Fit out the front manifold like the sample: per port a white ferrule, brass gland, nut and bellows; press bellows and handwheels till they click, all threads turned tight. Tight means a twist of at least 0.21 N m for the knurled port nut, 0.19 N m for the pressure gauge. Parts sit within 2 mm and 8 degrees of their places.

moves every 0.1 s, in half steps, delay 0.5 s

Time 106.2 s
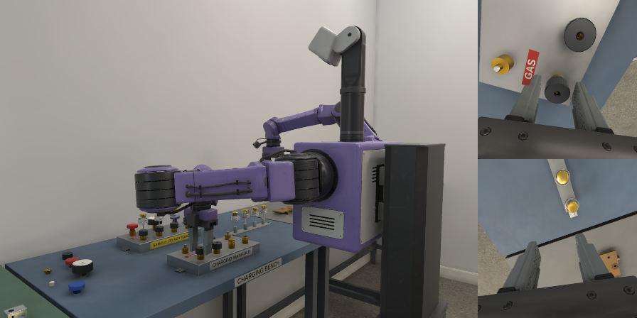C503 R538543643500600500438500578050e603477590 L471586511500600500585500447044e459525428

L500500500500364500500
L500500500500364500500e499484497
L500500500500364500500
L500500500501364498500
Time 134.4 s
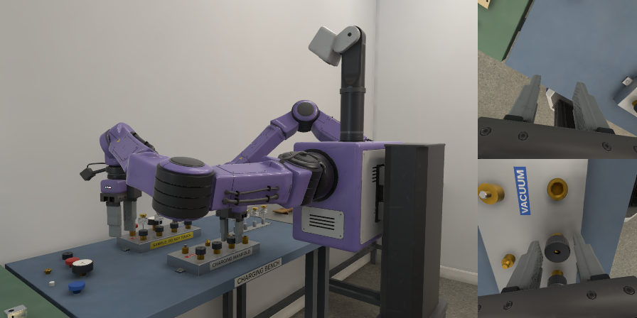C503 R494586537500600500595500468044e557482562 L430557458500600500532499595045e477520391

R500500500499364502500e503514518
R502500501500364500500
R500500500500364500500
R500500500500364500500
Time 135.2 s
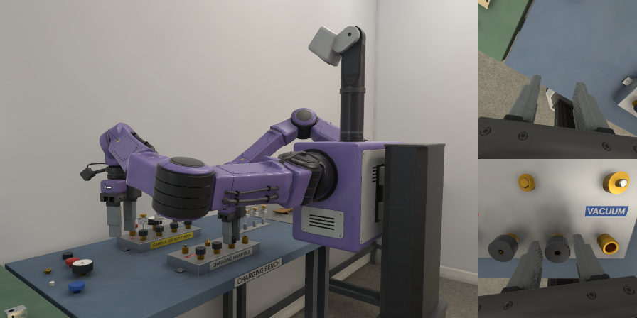C503 R494586537500600500542500591044e558487569 L430557458500600500532500595045e477520391

R500500500500364500500
R500500500500364500500e502506508
R500500500500364500500
R500498500500364500500
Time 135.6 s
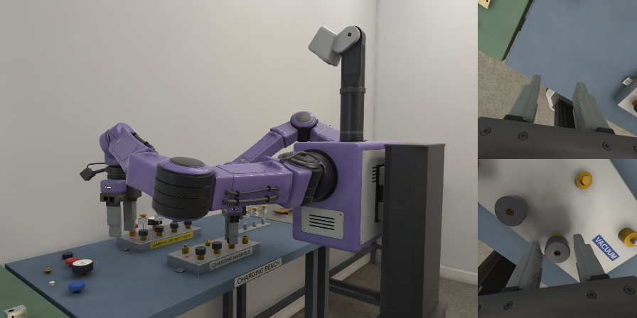C503 R494586537500600500466500594044e558490572 L430557458500600500532499595045e477520391

R500500500500364500500
R502500501500364500500
R502500501500388500500
R500500500500430500500
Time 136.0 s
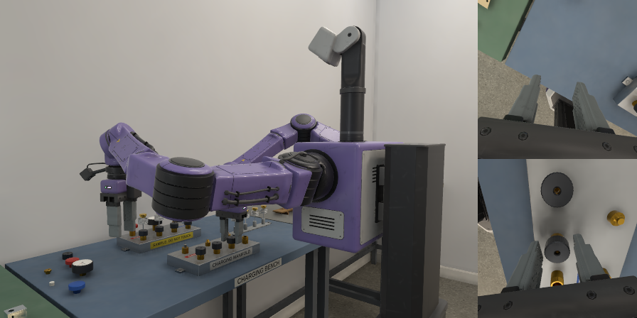C503 R494586537500600500405500533044e559492574 L430557458500600500532499595045e477520391

hold
R500500500
hold
hold
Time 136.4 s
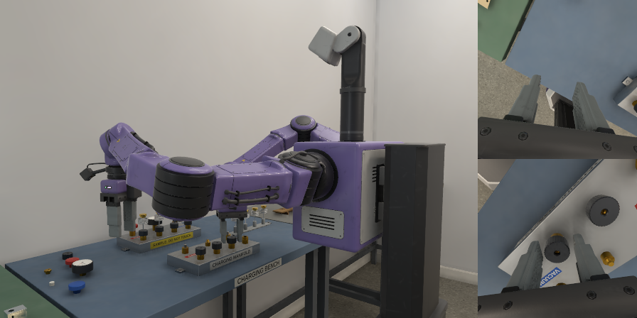C503 R494586537500600500406500465044e559493575 L430557458500600500532499595045e477520391

R502500501500500500460
R500500500500500500460
R500500500500500500461
hold
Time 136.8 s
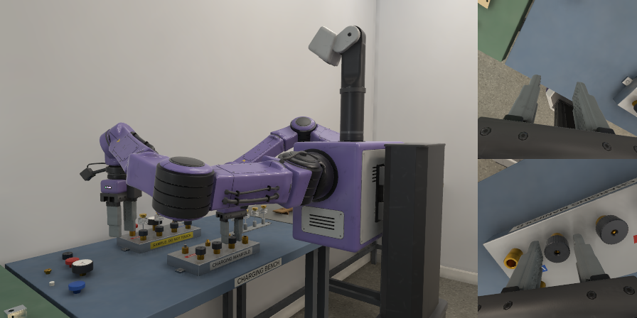C503 R494586537500600500421500438044e559494576 L430557458500600500532499595045e477520391

R500500500500508500500
R500500500500544500500e500490493
R500500500500586500500
R500500500500616500500
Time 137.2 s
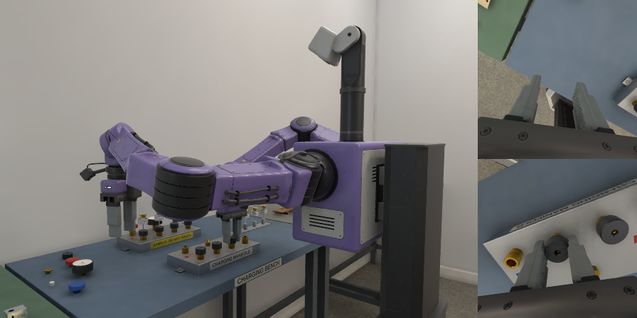C503 R494586537500600500421500438031e559494576 L430557458500600500532499595045e477520391

R500500500500630500500
R500500500500634500500
R500500500500636500500e499490490
R500500500500636500500
R500500500500636500500
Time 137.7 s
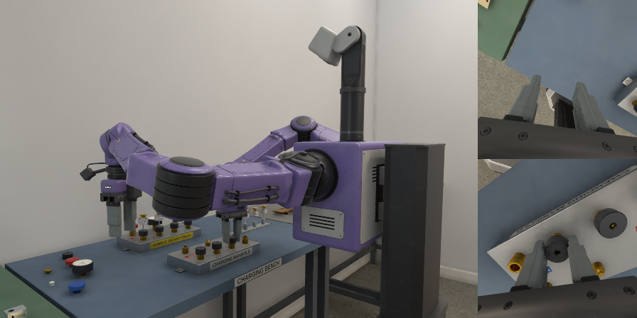C503 R494586537500600500410500456031e559493575 L430557458500600500532500595045e477520391

R500500500500636500500
R500500500500636500500e499486487
R500500500500636500500
R500500500500636500500
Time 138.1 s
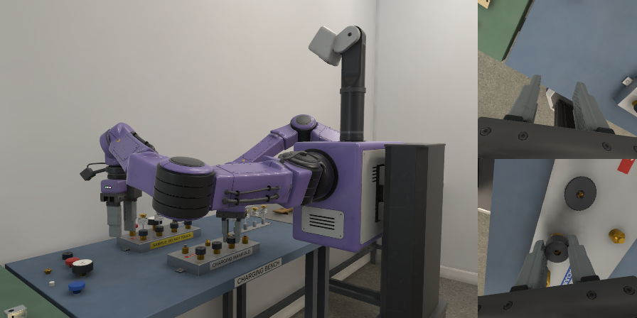C503 R494586538500600500404500530031e559492574 L430557458500600500532500595045e477520391

R500500500500636500500
R500500500500636500500e498486484
R500500500500636500500
R500500500500636500500
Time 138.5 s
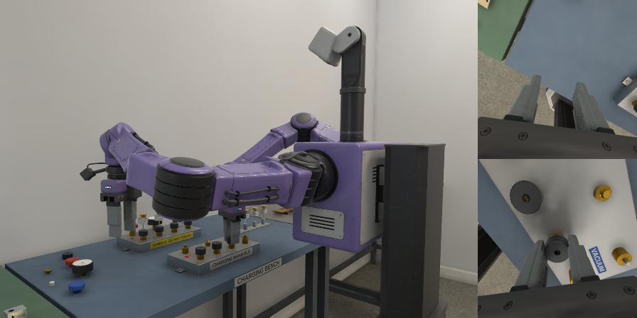C503 R494586537500600500453500588031e558490572 L430557458500600500532500595045e477520391

R500500500500636500500e500480478
R500500500500636500500
R500500500500636500500
R500500500500636500500
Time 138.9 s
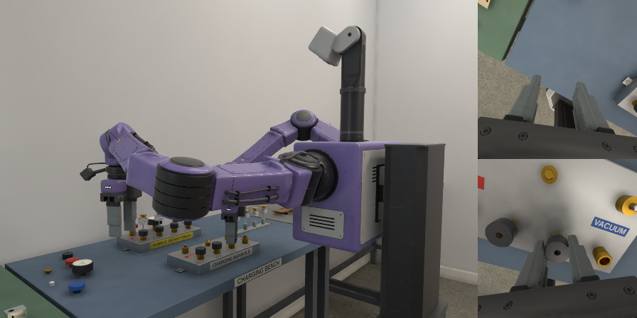C503 R494586537500600500530500595031e558488570 L430557458500600500532500595045e477520391

R500500500500636500500e498480470
R500500500500636500500
R500500500500636500500
R500500500501636498500
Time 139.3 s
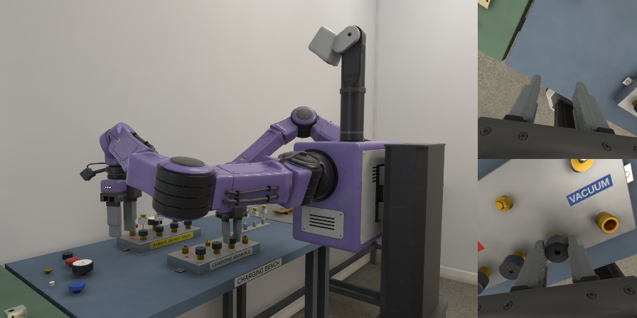C503 R494586537500600500589500546031e558485567 L430557458500600500532500595045e477520391

R500500500501634498500
R500500500501628498500
R500500500500592500500e499484468
hold
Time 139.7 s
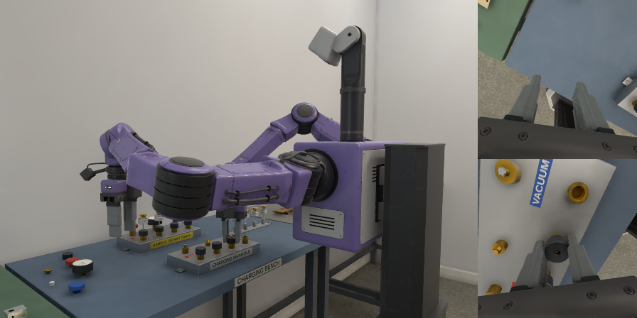C503 R494586537500600499592500461031e557481561 L430557458500600500532500595045e477520391

R500500500500518500500
hold
hold
hold
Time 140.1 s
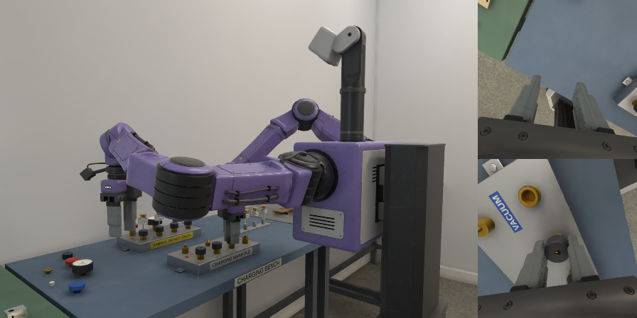C503 R494586537500600500547500412031e557479557 L430557458500600500532500595045e477520391

R500500500500500500513
hold
hold
hold
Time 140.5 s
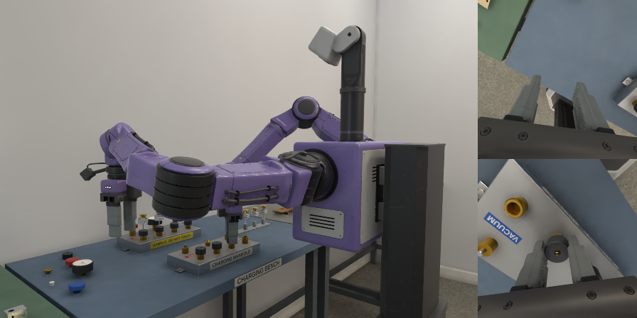C503 R494586537500600500527500404031e557478554 L430557458500600500532500595045e477520391

R502500501500478500500
R502500501500436500500
R502500501500396500500
R500500500500374500500
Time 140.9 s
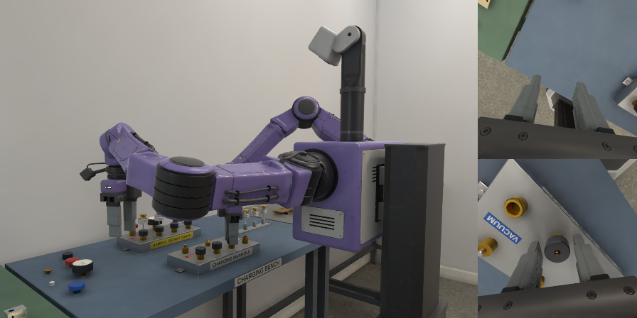C503 R494587537500600500527500404044e557478554 L430557458500600500532499595045e477520391

R500500500500366500500
R500500500500366500500e502518530
R500498500500366500500
R500498500500364500500
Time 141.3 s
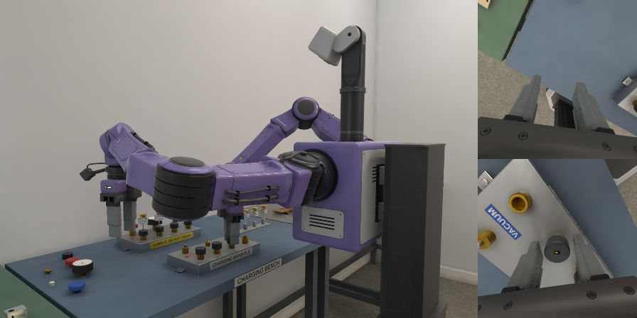C503 R494586537500600500546500411044e557479556 L430557458500600500532499595045e477520391

R500498500500364500500
R500500500499364502500e502516523
R499500502499364502500
R500500500500364500500
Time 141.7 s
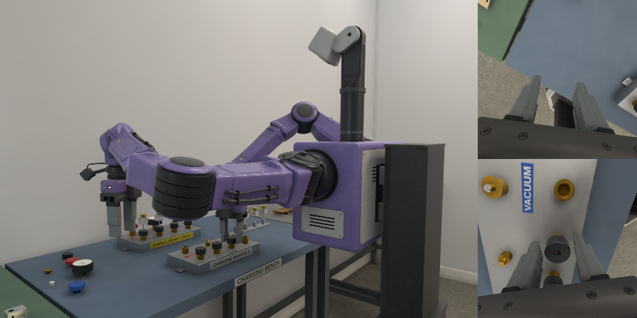C503 R494587537500600500594500467044e557482562 L430557458500600500532499595045e477520391

R502500501500364500500
R500500500500366500500
R502500501500366500500e503512514
R500500500499364502500
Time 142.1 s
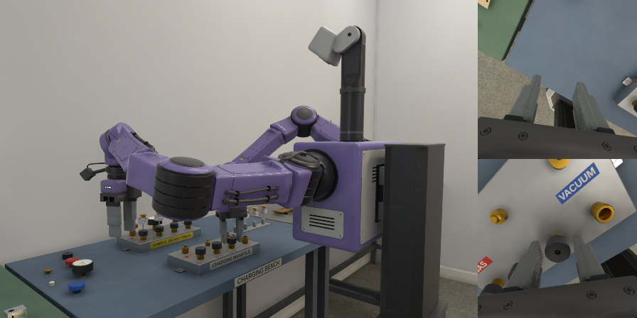C503 R494586537500600500585500552044e558486567 L430557458500600500532499595045e477520391

R500500500500364500500
R501500498500364500500
R500500500500364500500e501508510
R500500500500364500500
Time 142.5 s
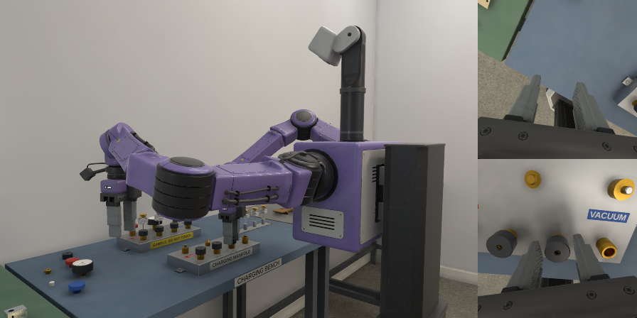C503 R494586537500600500533500594044e558488570 L430557458500600500532499595045e477520391

R500500500500364500500
R500500500500364500500
R502500501500364500500
R502500501500366500500e501506506
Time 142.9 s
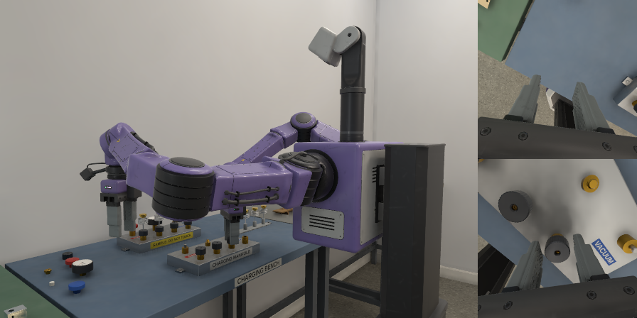C503 R494586537500600500456500590044e558490572 L430557458500600500532499595045e477520391

R500500500500388500500
R500500500500430500500
hold
hold
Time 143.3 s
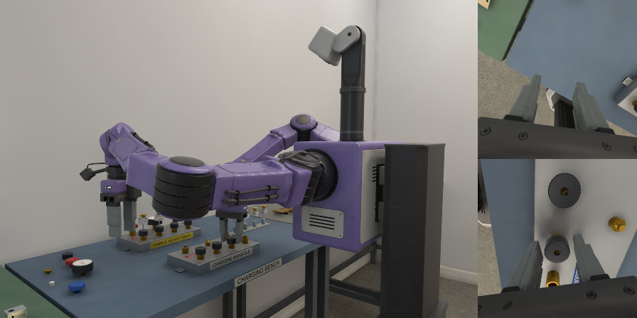C503 R494586537500600500405500532044e558492574 L430557458500600500532500595045e477519391

hold
hold
R500500500500500500460
R500500500500500500460
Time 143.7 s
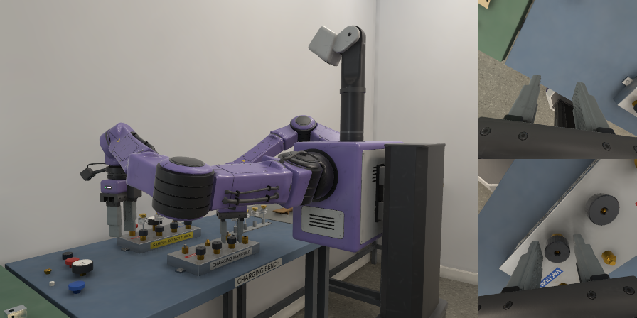C503 R494586537500600500403500475044e559493575 L430557458500600500532499595045e477520391

R500500500500500500465
hold
R500500500500506500500
R500500500500542500500
R500500500500584500500
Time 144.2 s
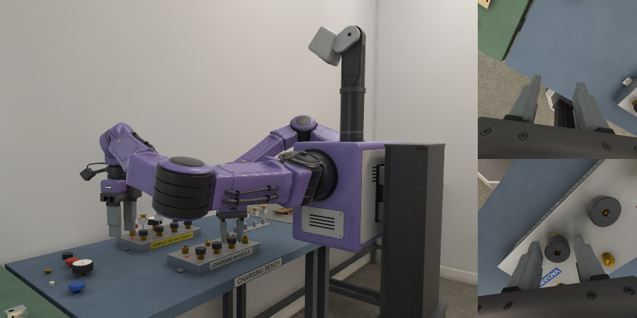C503 R494586537500600500404500473035e559493575 L430557458500600500532499595045e477520391

R500500500500616500500
R500500500500630500500e498492492
R500500500500634500500
R500500500500634500500
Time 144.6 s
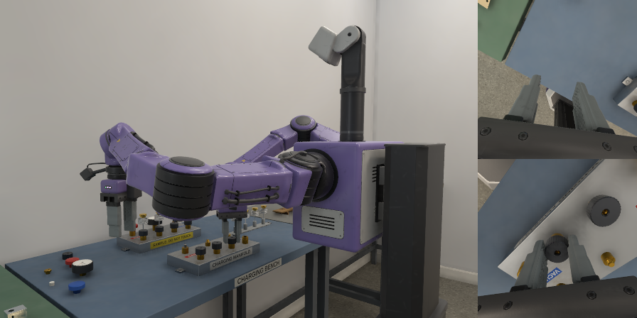C503 R494586537500600500403500475031e559493575 L430557458500600500532500595045e477520391

R500500500500634500500e501488491
R500500500500634500500
R500500500500634500500e500484486
R500500500500634500500
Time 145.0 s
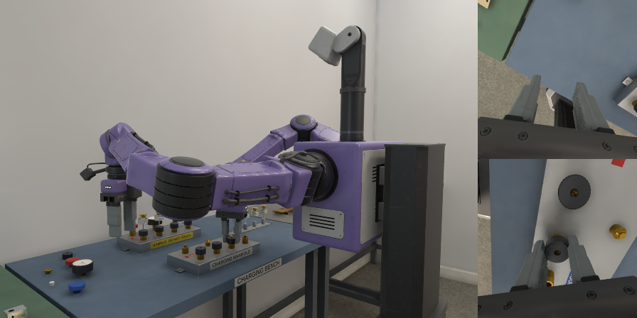C503 R494587537500600500408500538031e559492574 L430557458500600500532500595045e477520391

R500500500500634500500
R500500500500634500500
R500500500500634500500e498486484
R500500500500634500500
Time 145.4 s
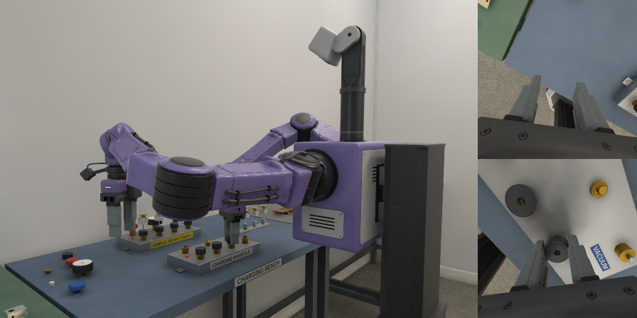C503 R494587537500600500461500592031e558491572 L430557458500600500532500595045e477520391

R500500500500634500500
R500500500500634500500e500482478
R500500500500634500500
R500500500500632500500
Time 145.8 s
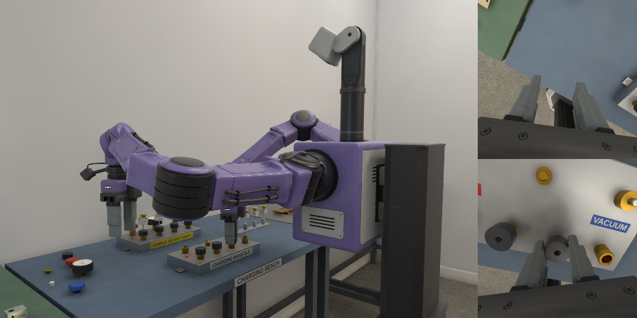C503 R494587537500600500536500593031e558489570 L430557458500600500532500595045e477520391

R500500500500614500500
R500500500500592500500
R500500500500568500500
R500500500500552500500
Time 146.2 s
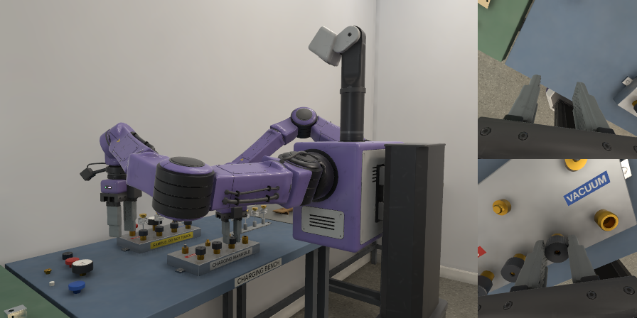C503 R494587537500600500591500541031e558486568 L430557458500600500532500595045e477520391

R500500500500540500500
R500500500500532500500
R500500500500524500500e499492487
R500500500500516500500
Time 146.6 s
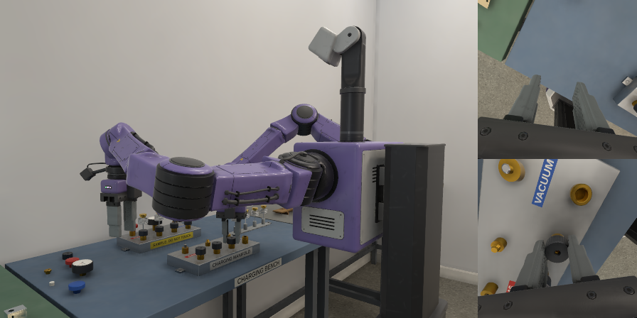C503 R494587537500600500598500480031e558484564 L430557458500600500532499595045e477520391

R500500500500512500500
hold
R502500501500508500500
R502500501500508500500
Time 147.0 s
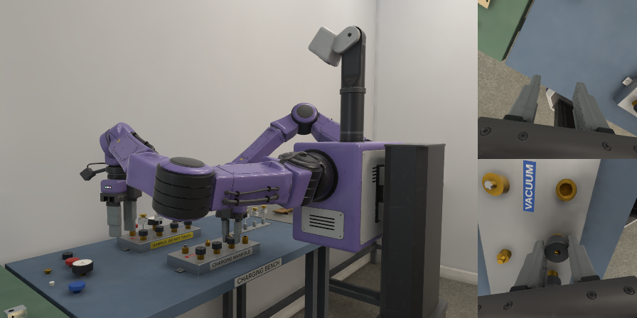C503 R494587537500600500592500460031e558483563 L430557458500600500532500595045e477520391

hold
hold
hold
R502500501500504500515
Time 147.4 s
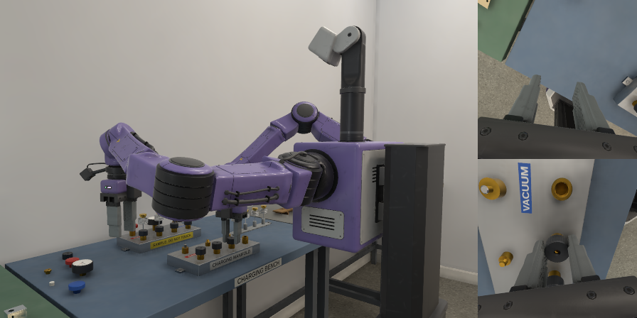C503 R494587537500600500589500455031e557482562 L430557458500600500532499595045e477520391

hold
hold
hold
hold
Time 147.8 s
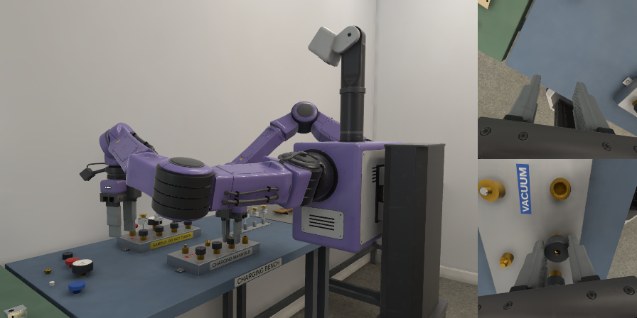C503 R494587537500600500588500453031e557482562 L430557458500600500532499595045e477520391

hold
R500496500
R501474503500498500500
R501450510500494500500
R505432537500490500500
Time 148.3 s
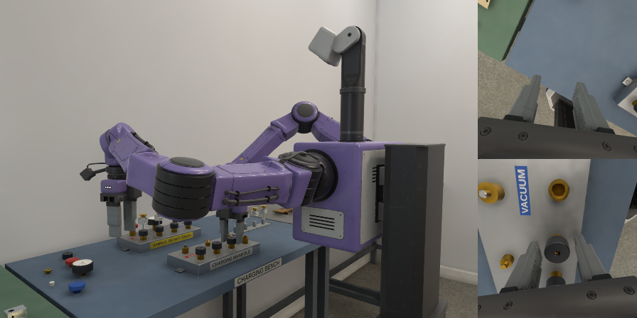C503 R494587537500600500588500452046e557482562 L430557458500600500532499595045e477520391

R510430570500486500500
R515446602500486500500
R518464623500484500500
R519480633501484498500
R519486636501484498500
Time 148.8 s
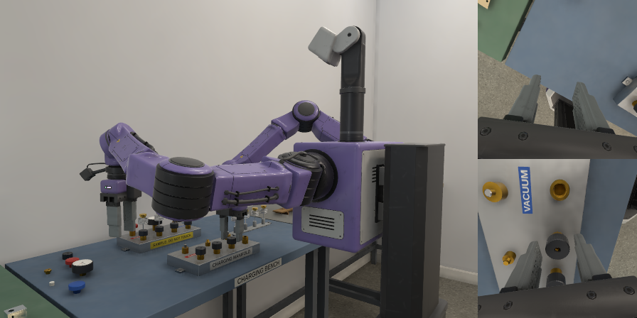C503 R494583538500600500588500453046e559480562 L430557458500600500532499595045e477520391

R519488636501484498500
R521488637500484500500
R521488637500482500500e535512542
R520490639502484501500
